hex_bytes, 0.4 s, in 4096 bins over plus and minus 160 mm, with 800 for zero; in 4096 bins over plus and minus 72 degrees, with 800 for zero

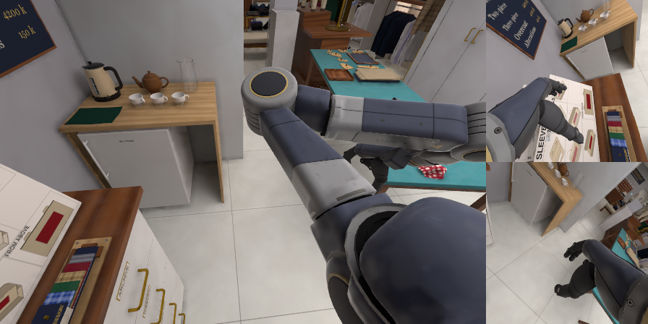R 275 375 335, 1 100 0, -36 1 93, 63, tips 15 8 124, 24 85 125, 6 86 125, -10 40 66, -21 39 60. L -477 231 215, 0 100 -1, 52 -1 -86, 96, tips 15 12 123, 21 -106 124, 4 -106 125, -13 -107 122, -28 -104 102. Base. Head -31 43. Camera 592, 0 69 73, 100 0 0

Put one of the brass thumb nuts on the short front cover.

80D7ED8308008008005998008008008008008008008008008008008008008008007F68088338008008000008008008008008008008008008008008008008008008008047FF800800800
